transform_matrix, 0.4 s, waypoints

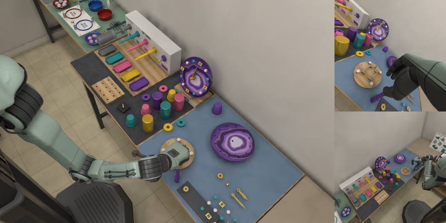R 458 -282 176, 12 0 -99, 98 15 12, 34, tips 19 30 148, 30 83 150, 8 83 150, -13 48 80. Base. Camera 131 -614 1210, 36 44 -82, 78 -63 1
matrix: -0.145 0.982 0.123 0.458 0.989 0.147 -0.003 -0.282 -0.021 0.121 -0.992 0.176; gripper: 0.034; thumb: 0.019 0.030 0.148; index: 0.030 0.083 0.150; middle: 0.008 0.083 0.150; ring: -0.013 0.048 0.080
base: 0.000 0.000 0.000

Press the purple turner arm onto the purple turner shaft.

matrix: -0.058 0.992 0.115 0.450 0.998 0.058 0.004 -0.309 -0.003 0.115 -0.993 0.162; index: 0.031 0.084 0.150; middle: 0.008 0.084 0.151
